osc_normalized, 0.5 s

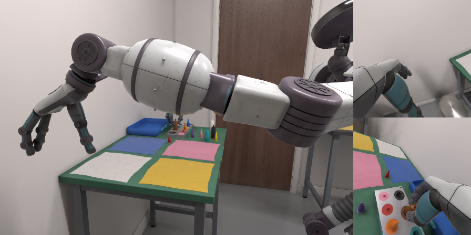R 901 -314 72, 0 1 -100, 76 65 1, 18, tips 22 38 153, 30 77 154, 6 75 154. L 954 610 216, 0 0 -100, -98 -20 0, 119, tips 21 13 152, 30 -130 154, 6 -130 154. Base. Camera 535 1078 413, 25 -95 -21, -97 -25 0

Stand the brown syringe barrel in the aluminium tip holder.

[0.001, 0.000, -0.030, 0.000, 0.000, 0.000, 0.95, -0.010, -0.013, 0.005, 0.001, 0.007, 0.003, 0.000, 0.000, 0.000, 0.000, 0.000, 0.000, 0.000, 0.000, 0.000, -1.00, 0.000, 0.000, 0.000, 0.000, 0.000, 0.000, 0.000, 0.000, 0.000, 0.000, 0.000, 0.000]
